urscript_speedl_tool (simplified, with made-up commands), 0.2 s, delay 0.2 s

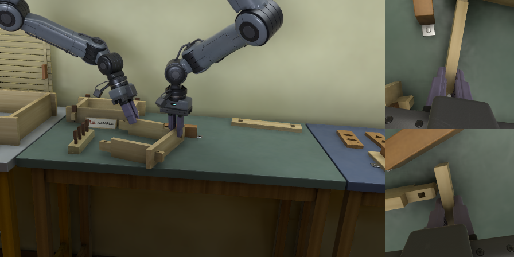R -30 436 1268, 4 99 10, 94 0 -34, 15. L -182 427 1350, 42 89 -15, -33 0 -94, 15. Base. Camera 484, 2 31 95, 100 -6 0

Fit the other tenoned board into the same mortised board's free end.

right: speedl(in_tool([0.000, 0.000, 0.000, 0.00, 0.00, 0.00]), a=5)
right: rq_move(255)
left: speedl(in_tool([0.010, 0.001, 0.012, 0.00, 0.00, 0.00]), a=5)
left: rq_move(255)
set_base([0.000, 0.000, 0.00])
